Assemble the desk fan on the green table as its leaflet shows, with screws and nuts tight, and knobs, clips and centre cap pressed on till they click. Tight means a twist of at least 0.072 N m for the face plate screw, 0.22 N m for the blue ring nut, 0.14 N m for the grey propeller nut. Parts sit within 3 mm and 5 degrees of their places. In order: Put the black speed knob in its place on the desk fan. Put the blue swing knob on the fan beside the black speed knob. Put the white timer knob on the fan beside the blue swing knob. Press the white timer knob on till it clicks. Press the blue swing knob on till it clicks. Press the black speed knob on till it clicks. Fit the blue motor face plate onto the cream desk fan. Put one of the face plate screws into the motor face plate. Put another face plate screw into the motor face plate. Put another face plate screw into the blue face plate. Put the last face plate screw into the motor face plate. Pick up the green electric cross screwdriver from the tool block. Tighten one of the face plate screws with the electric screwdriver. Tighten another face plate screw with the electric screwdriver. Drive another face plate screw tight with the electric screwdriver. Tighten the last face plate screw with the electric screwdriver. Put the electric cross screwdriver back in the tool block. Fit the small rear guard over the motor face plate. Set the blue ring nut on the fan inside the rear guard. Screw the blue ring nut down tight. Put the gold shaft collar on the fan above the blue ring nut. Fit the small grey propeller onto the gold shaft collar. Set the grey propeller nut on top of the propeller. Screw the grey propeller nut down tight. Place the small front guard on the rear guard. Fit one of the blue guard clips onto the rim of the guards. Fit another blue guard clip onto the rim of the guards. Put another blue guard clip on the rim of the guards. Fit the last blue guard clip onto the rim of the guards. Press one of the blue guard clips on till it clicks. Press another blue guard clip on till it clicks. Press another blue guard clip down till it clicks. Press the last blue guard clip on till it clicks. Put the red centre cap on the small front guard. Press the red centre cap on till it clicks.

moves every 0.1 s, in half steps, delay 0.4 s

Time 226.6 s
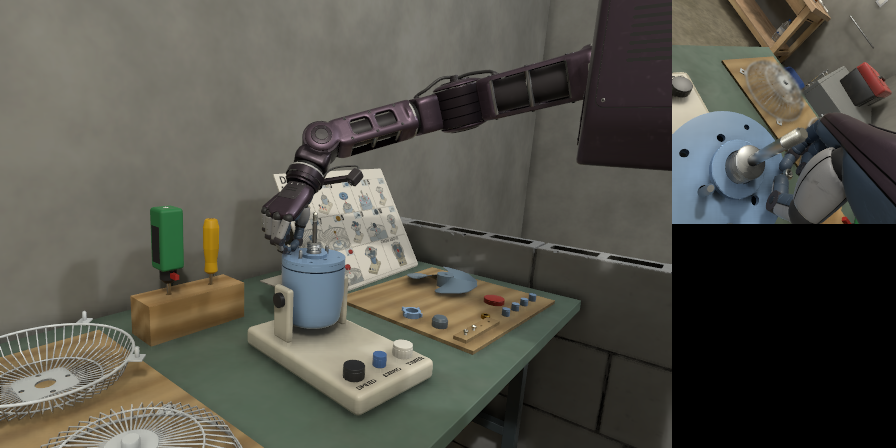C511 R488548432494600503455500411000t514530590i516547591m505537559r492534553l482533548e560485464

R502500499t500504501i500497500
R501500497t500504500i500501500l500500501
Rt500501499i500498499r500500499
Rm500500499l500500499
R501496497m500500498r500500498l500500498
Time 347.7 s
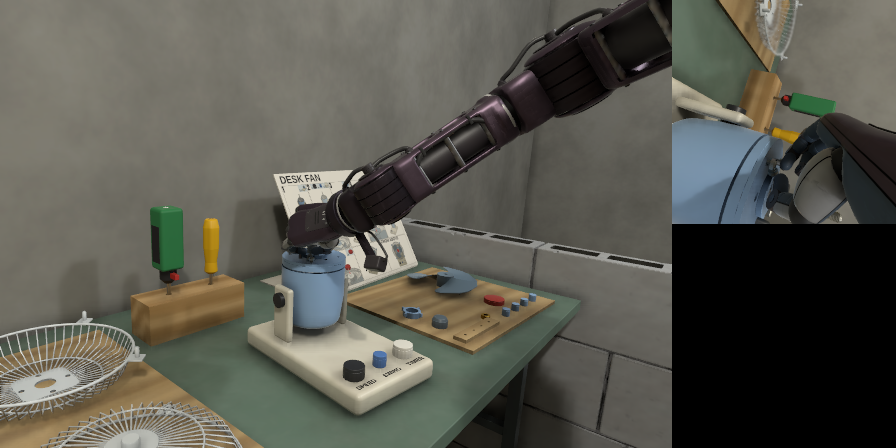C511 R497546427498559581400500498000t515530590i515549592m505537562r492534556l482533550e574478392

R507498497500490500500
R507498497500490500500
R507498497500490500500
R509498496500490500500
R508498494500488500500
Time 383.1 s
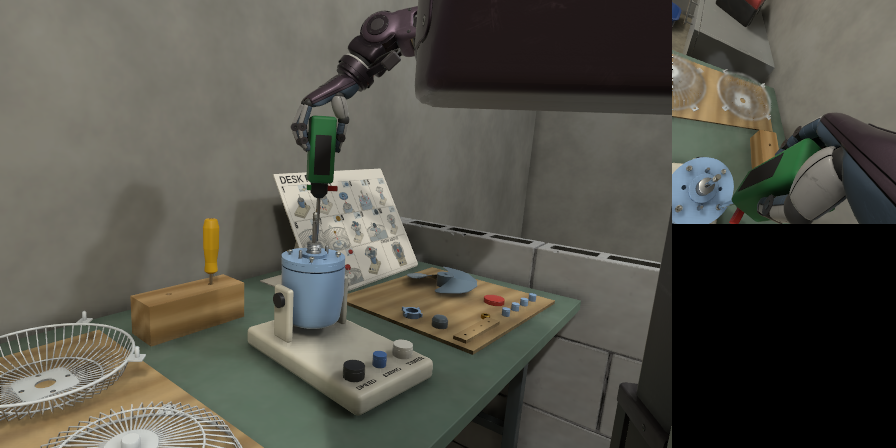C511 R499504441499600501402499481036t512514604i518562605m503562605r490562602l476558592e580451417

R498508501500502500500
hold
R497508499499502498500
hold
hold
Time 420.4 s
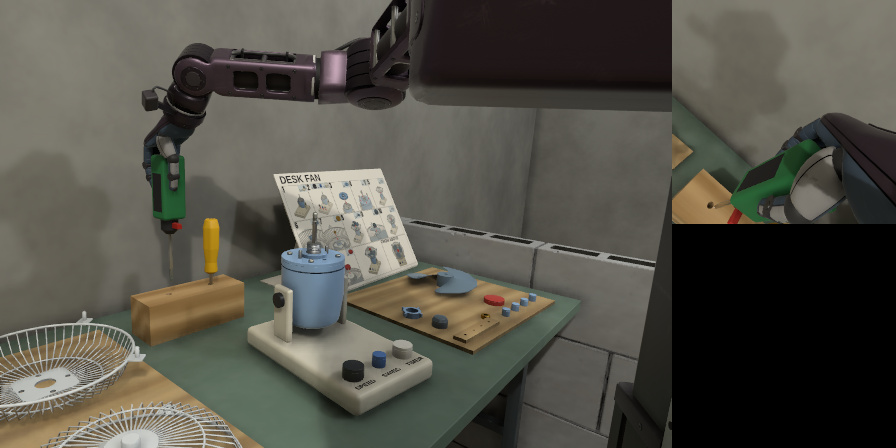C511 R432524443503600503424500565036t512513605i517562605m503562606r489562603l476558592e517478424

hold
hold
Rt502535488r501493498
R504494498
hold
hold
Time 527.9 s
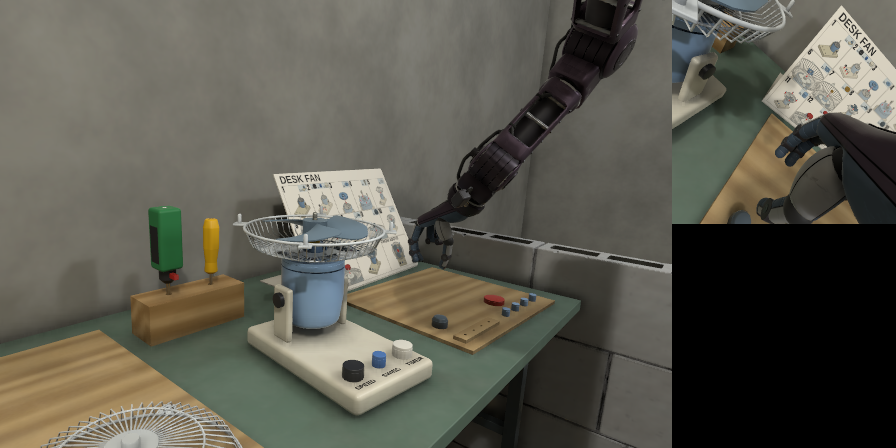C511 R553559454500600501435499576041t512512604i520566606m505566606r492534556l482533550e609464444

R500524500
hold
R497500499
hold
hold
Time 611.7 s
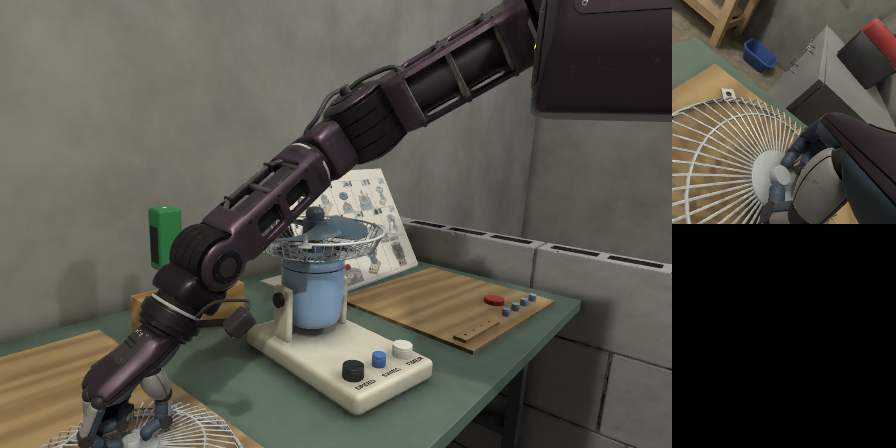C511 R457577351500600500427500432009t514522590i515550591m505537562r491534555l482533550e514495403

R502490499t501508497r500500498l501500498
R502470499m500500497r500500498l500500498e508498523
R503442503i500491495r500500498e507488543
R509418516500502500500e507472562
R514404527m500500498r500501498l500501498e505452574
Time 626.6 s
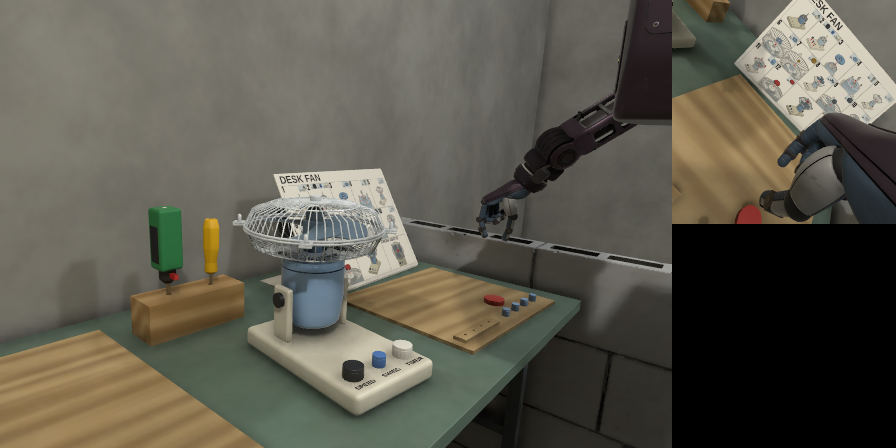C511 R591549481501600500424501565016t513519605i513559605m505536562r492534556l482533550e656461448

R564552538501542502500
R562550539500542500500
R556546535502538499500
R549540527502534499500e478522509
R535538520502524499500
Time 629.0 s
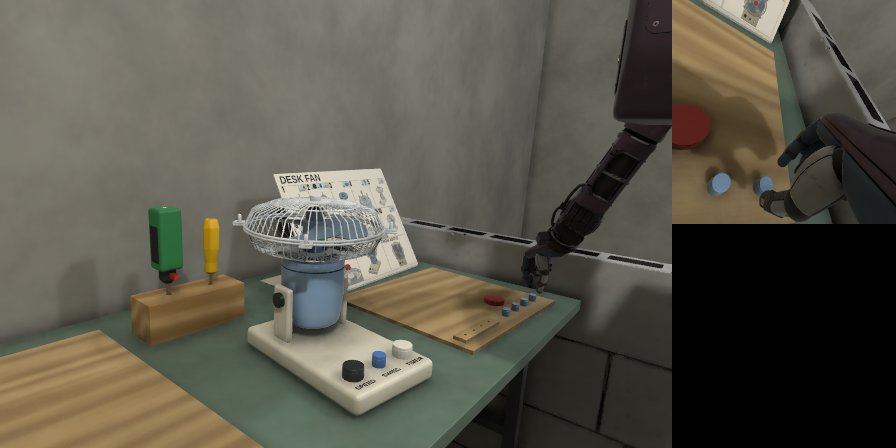C511 R620580498500600500477500597016t513519605i513559605m505536562r492534556l482533550e645477451

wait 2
Rt500506500i500496500
hold
Rt500506500
Rt500505500i500496500
Rt500505500i500496500
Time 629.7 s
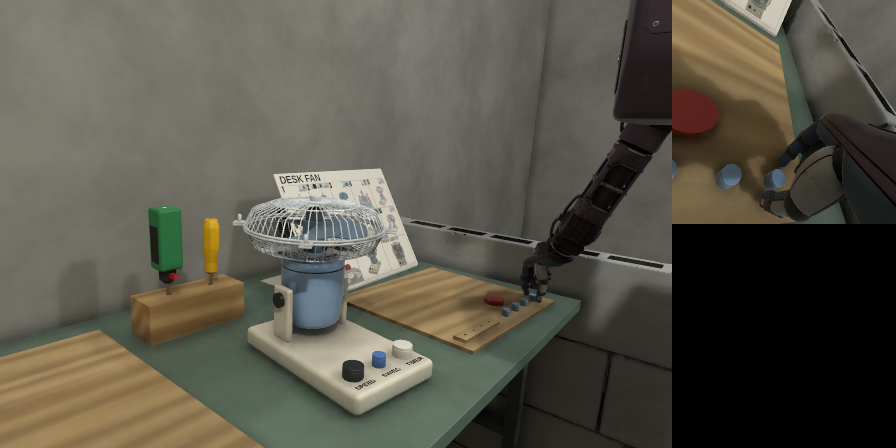C511 R620583498500600500477500597016t513519605i513559605m505536562r492534556l482533550e643480451

Rt500505500i500496500
Rt500505500i500496500
Rt500505498i500496499
Rt501509497i501491497m500500498r500500498l500500498
Rt501513495i502487495m500500497l501500498
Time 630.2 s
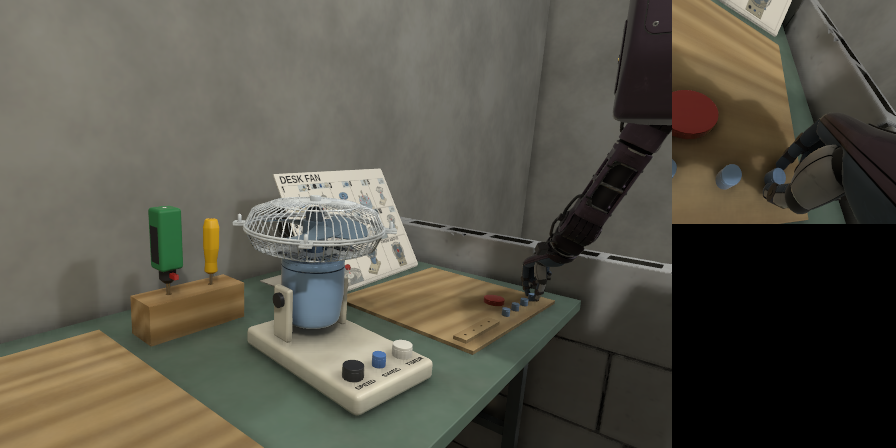C511 R620583498500600500477500597005t513527605i513554605m505536562r492534556l482533550e643480451

R499486498r500500497
R497464497t501513495i502487496m500500497l501501498
R480442493500494500500m500500497r500500498l501500498
R448432485500486500500r500500498
R418434476500476500500m500500497r500500498l500500498
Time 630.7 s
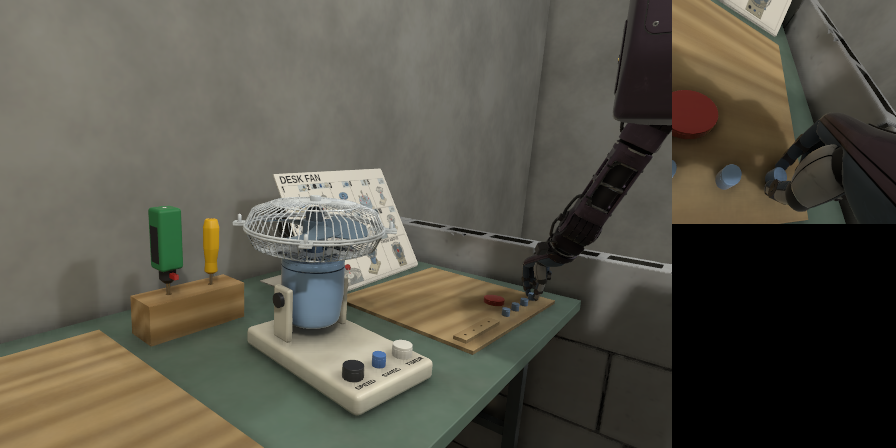C511 R620583498500600500477500597002t513529604i513552605m505536560r492534554l482533549e644479451

R398442470500470500500
R390450466500468500500m500500497r500500498l500500498e488478512
R388452467500468500500
R386452466498468501500m500501498r500500498l500501498
R388452467498468501500
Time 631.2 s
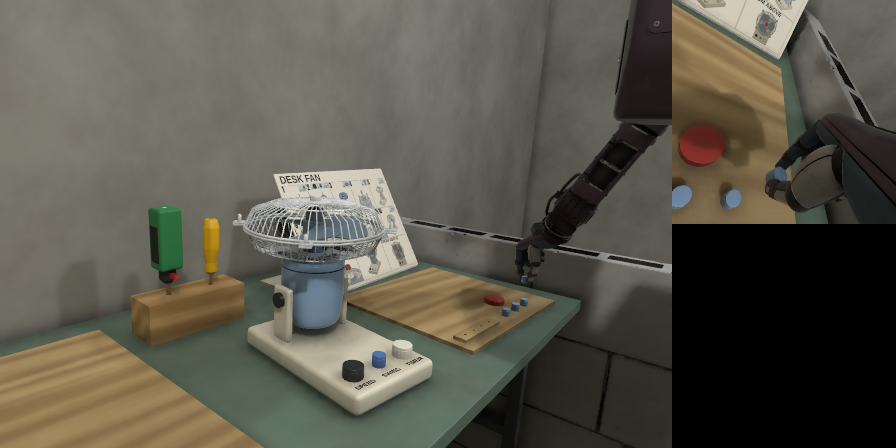C511 R610570495500600500467500594002t513530604i513552605m505537556r492533551l483533546e647470452

R387452465500466500500
R387452465500466500500t500512496r500501499l500501499
R388452467500468500500
R388452467498468501500e440486523
R388452467500468500500e436480523
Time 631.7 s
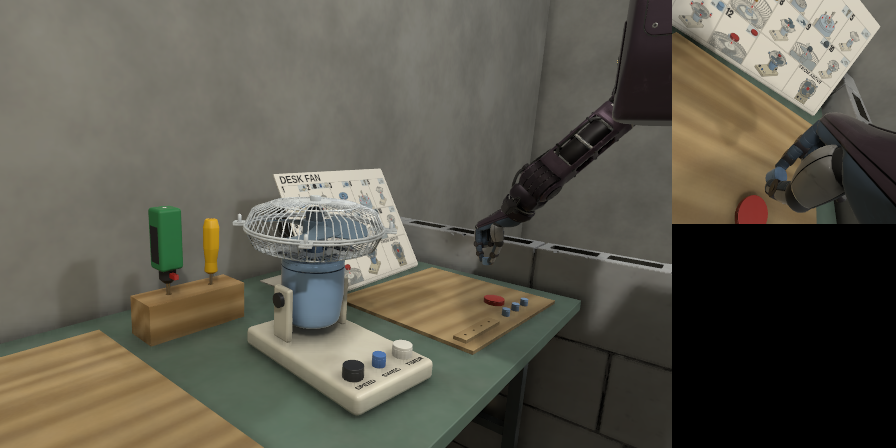C511 R584559487500600500444500583003t513530604i513552605m506537553r492533549l482534544e641467455

R390450466501468502500m500500499r499501499e429478522
R389450464501468502500
R390452466498468501500
R390452466500468500500
R390452466500468500500
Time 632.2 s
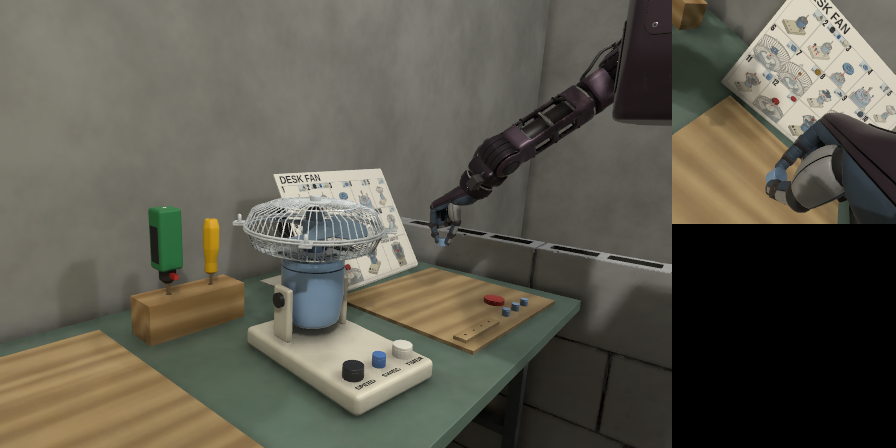C511 R557548480500600500424500565003t512530604i513552605m506538553r492534548l482535543e628464461

R387450465500468500500e414476502
R387450465500468500500e408472498
R389452464500468500500
R395452467501468502500
R402456468501470502500
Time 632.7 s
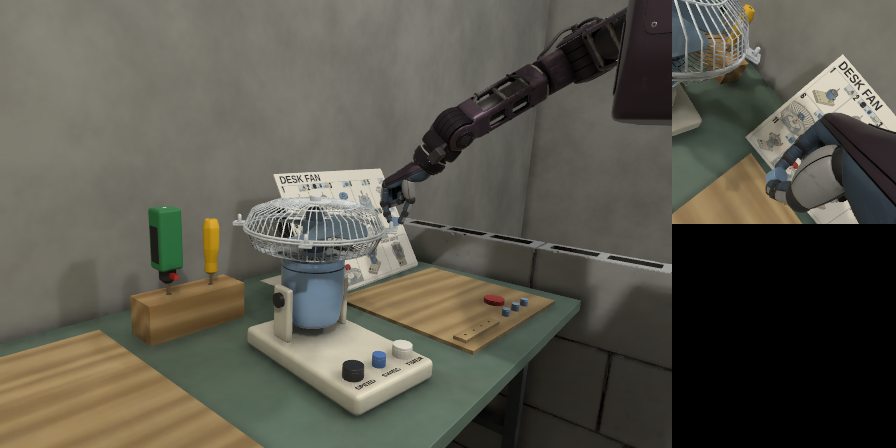C511 R531537472500600500410500543003t512530604i513552605m506538552r491535547l482535543e608457463

R415460473501476502500
R437478479500482500500
R461498486500488500500
R481512491
hold
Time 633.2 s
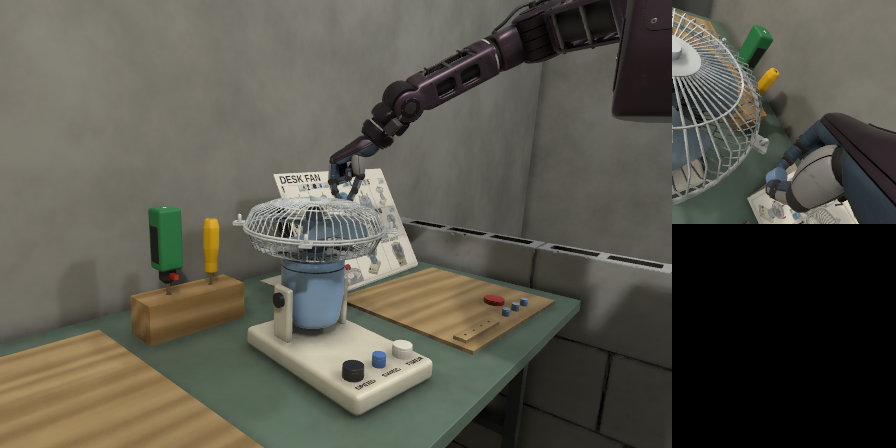C511 R506526465500600500402500519003t512530604i513552605m506538552r491535547l482535543e587451460

hold
hold
hold
hold
R501500497
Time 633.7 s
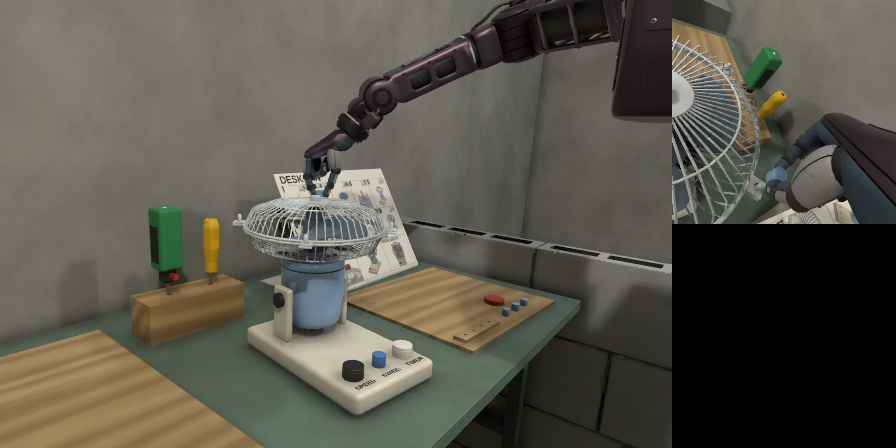C511 R499526463500600500401500512003t512530604i513552605m506538552r491535547l482535543e582453458

R503500497
hold
hold
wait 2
R502500495
R504502494
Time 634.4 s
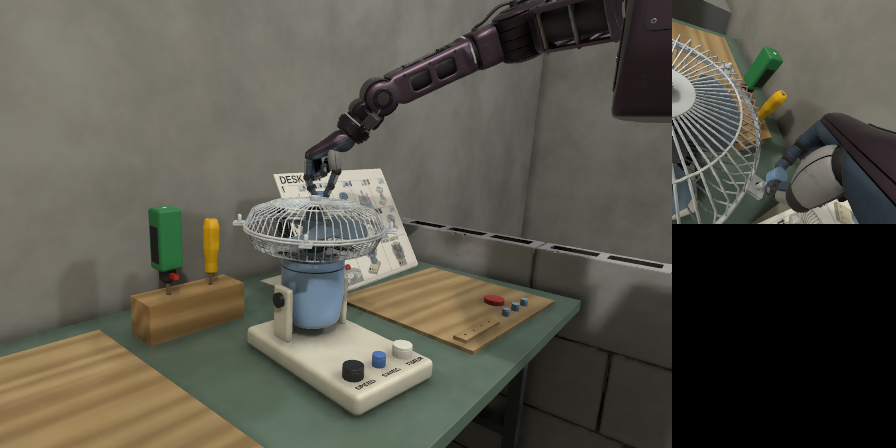C511 R499526463500600500401500512003t512530604i513552605m506538552r491535547l482535543e582453458

R505506496
R501508497
R501510497t502512497i502486495r500501500
R498510496
R501512497
R501512497
R501512497
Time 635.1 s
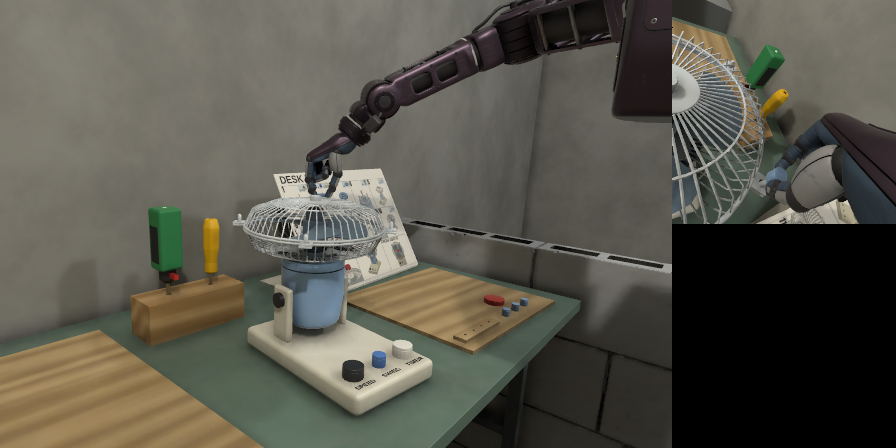C511 R500528463500600500401500512003t512529604i513552605m506538552r491535547l482535543e583454458

R498510496
R498508496
R500506496
R501502497
hold
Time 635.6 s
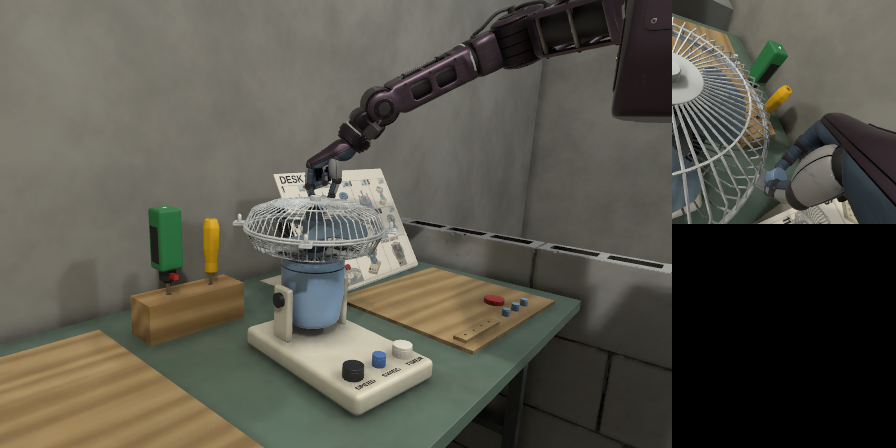C511 R500531463500600500401500512003t513529605i513551605m506538552r491536547l482535543e582456458

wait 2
Rt500507498i501493498
Rt499500500i500499500
Rt500498500i500502500
Rt500496500i500504500
Rt501491500i500508500m500500502r500500501l500500501
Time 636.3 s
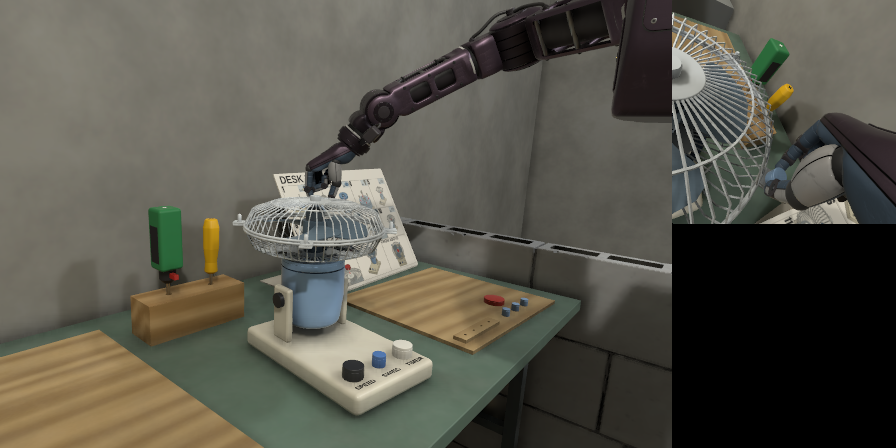C511 R500531463500600500401500512003t513529605i513551605m506538552r491536547l482535543e582456458

Rt500492499i500508500m500499506r500497503l501498502
Rt500495499i500503500m500499507r500498505l500498504
Rm500499506r500499503l500499503
Ri500498500m500500504r500500502l500500502
Rm500500503r500500502l500501503
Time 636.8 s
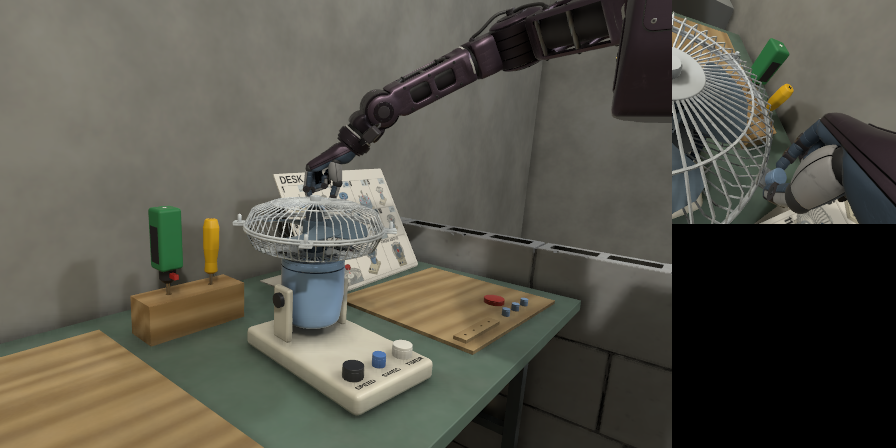C511 R500531463500600500401500512013t513522605i513558605m506537553r491536548l482535543e582456458

hold
Rr500500502l500500501
R500488496r500500502l500500501
R500468496
R501448497r500500502e510464502
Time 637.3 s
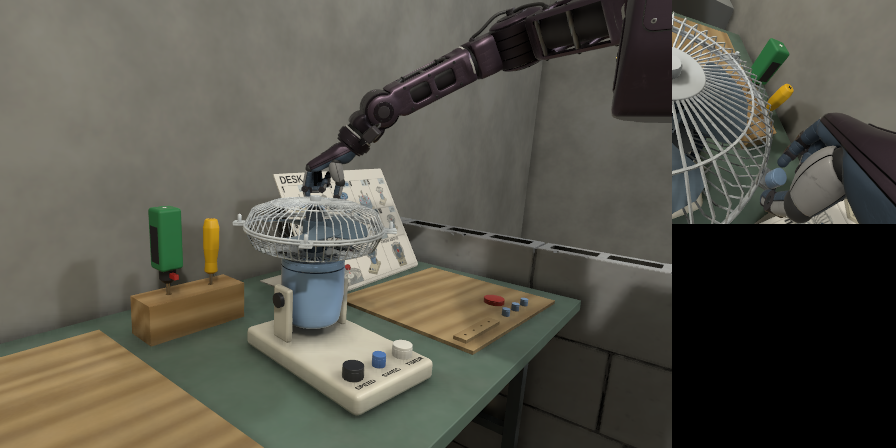C511 R500531463500600500401500512016t513520604i513559605m506536561r492534552l482534548e582456458

R501436497
R501438497l501499501
R500448496
R498466496
R498484496
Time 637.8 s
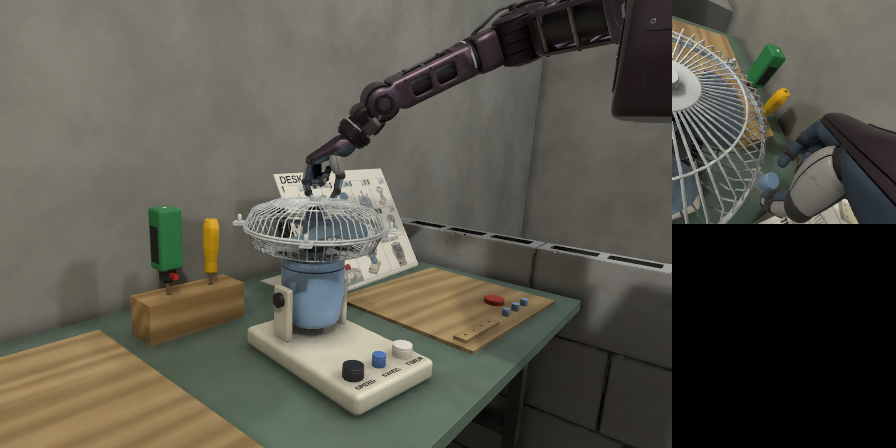C511 R500525463500600500401500512015t513520604i513559605m506536562r492534555l482534549e583451458

hold
R501498497
hold
B500501499
B503509490
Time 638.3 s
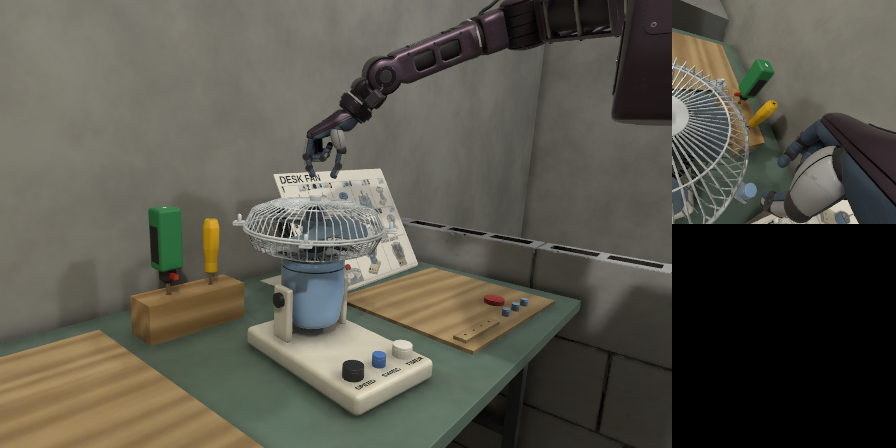C511 R500517463500600500401500512015t513520604i513559605m506536562r492533556l482533550e585448459

B508522473
B514537455
B518547442
B519552437
B518549441
B515540452
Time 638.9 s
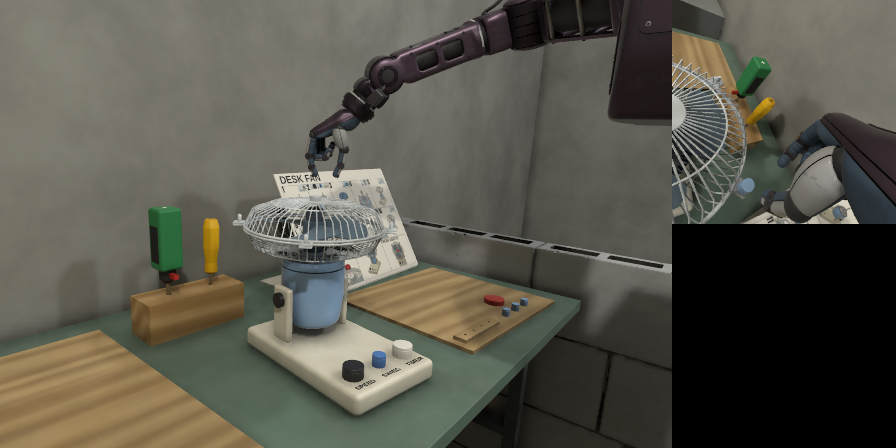C511 R501516465500600500401500517015t513520604i513559605m506536562r492533556l482533550e585448455

B510526468
hold
hold
hold
hold
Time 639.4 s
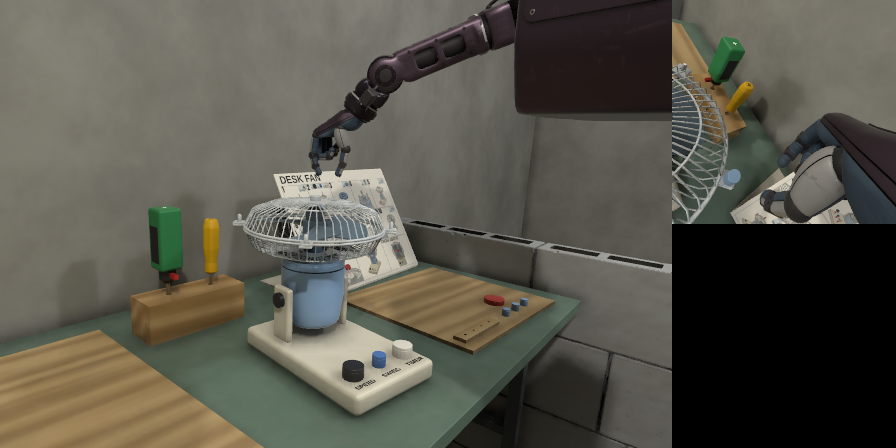C511 R503516470500600500407500535015t513520604i513559605m506536562r492533556l482533550e585448445

hold
hold
hold
hold
R501486497
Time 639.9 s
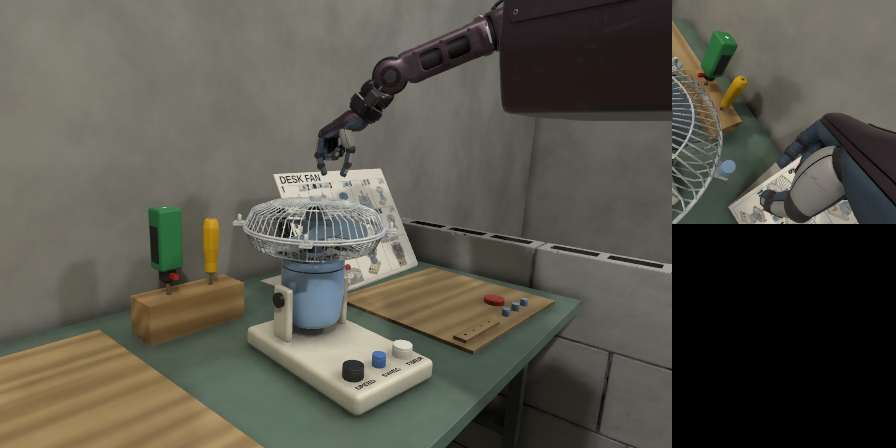C511 R504516471500600500407500537015t513520604i513559605m506536562r492533556l482533550e585448445

R498476496
R498470496
R498474496
R501482497
hold
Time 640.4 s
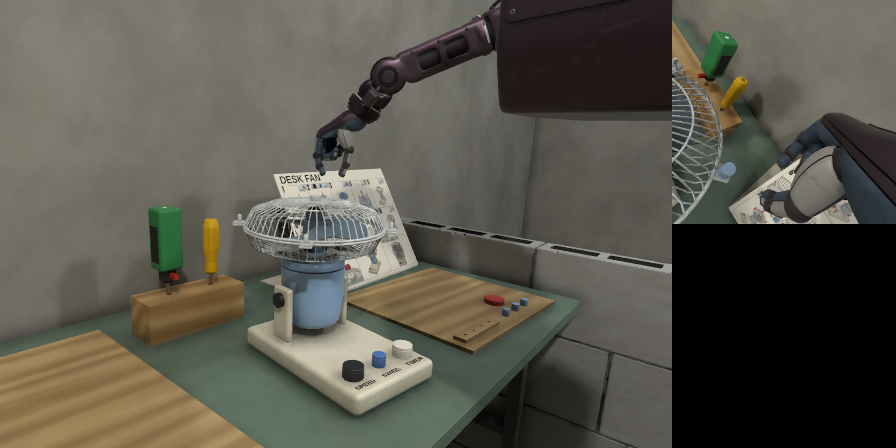C511 R504515471500600500407500536015t513520604i513559605m506536562r492533556l482533550e585447445

hold
hold
hold
R504500500500502500500
R520500507498506501500
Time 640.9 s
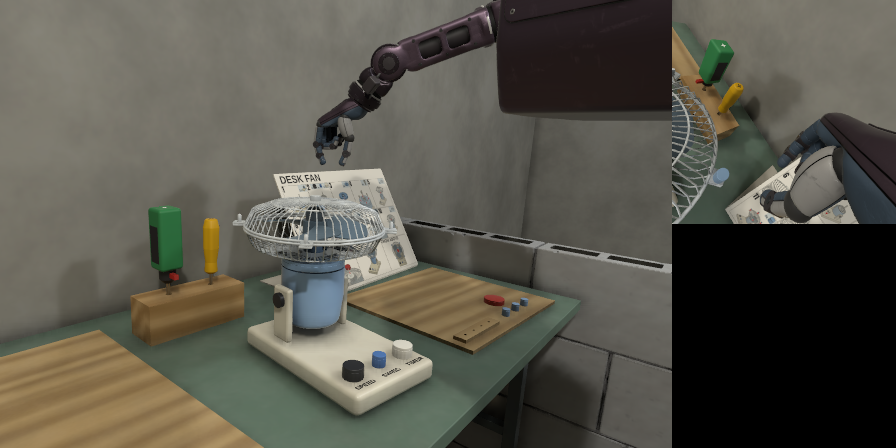C511 R504511471500600500407500536015t513520604i513559605m506536562r492533556l482533550e586445445

R547502519497512499500
R575504529496520500500e564512501
R601506538494528501500e588520497
R625506543494534501500e609530491
R647506544494540501500e620530481
R664506539496544500500e633524465
R677504533497548499500e635526454
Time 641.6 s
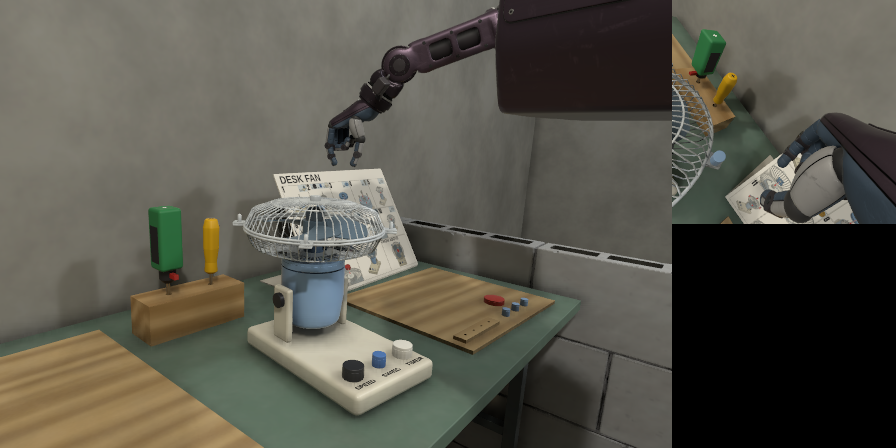C511 R514512475500600498411501545015t513520604i513559605m506536562r492533556l482533550e597447445

R686502523499550498500e636524438
R689498515501552497500e632520427
R682496503503550497500e616518420
R670494495502548495500
R649490487505542496500
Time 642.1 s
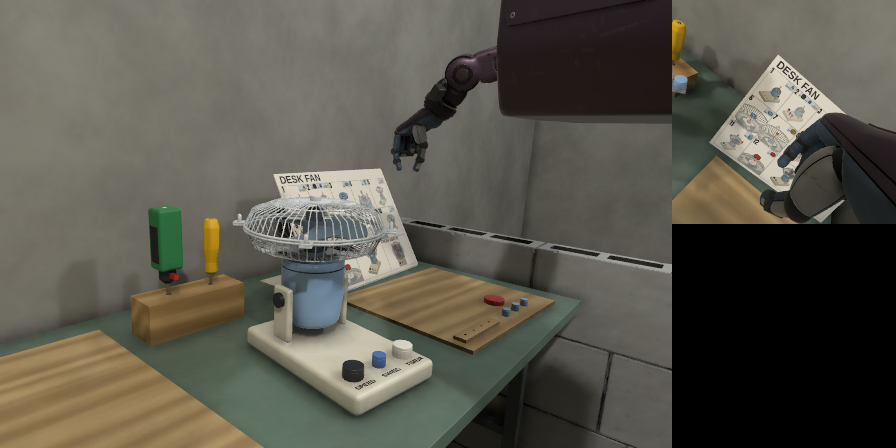C511 R550513485498600494431503573015t513520604i513559605m506536562r492533556l482533550e628453436

R627490483505536496500
R601490483505530496500
R570494485503522497500
R537496491501512497500
R516498496
